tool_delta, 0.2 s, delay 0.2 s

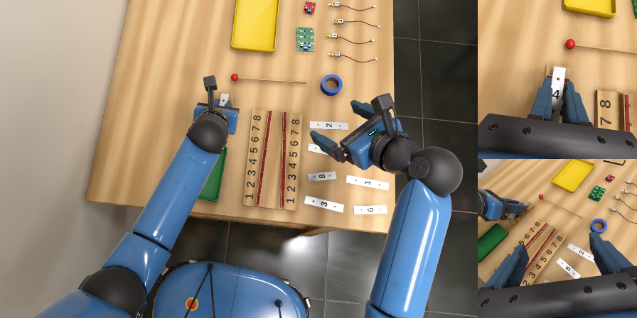R 205 662 256, -40 69 61, 80 -7 60, 94. L -30 819 359, 10 76 64, 99 0 -16, 20. Camera 1660, 1 96 26, 100 -1 0

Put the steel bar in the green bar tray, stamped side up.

R500500500 L502500498500500500481
